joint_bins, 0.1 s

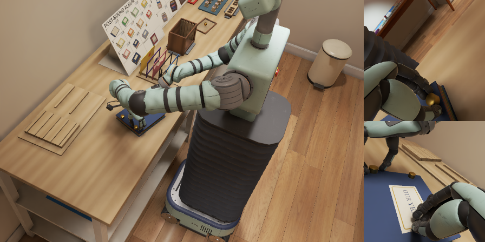R joints 25 17 -52 92 34 -49 52, 402 60 38, -5 40 -91, 88 45 15, 2, tips 12 32 104, 20 46 106, 6 47 105. L joints 67 36 -93 67 -106 105 2, 394 202 39, 0 1 -100, 100 -9 0, 20, tips 15 -23 104, 19 -55 105, 5 -55 105. Torso joints 342. Base. Camera -69 1115 1322, 17 -62 -76, -91 -40 11

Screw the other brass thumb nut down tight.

128 128 128 128 128 128 128 27 128 128 128 128 128 128 128 128 128 116 136 147 132 133 117 161 67 127 128 128 128 128 128 128 127 128 128 128 128 128
